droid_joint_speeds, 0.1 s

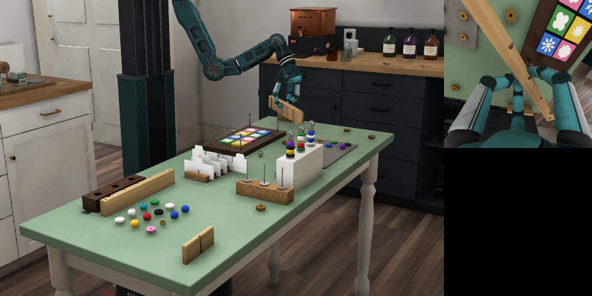R joints -35 18 102 -25 -90 -147, 455 220 129, -4 -5 -100, -99 10 3, 10, tips 0 -6 151, 24 14 152, -6 3 152. Torso joints 768. Base. Camera 1609 -1639 644, -60 74 -30, 78 62 -2

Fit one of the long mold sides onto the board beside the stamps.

[0.37, -0.09, 0.21, -0.32, -0.43, 0.48, 0.95, 0.000, 0.000, 0.000, 0.000, 0.000, 0.000, 0.000, 0.000, 0.000, 0.000, 0.000, 0.000, 0.00]
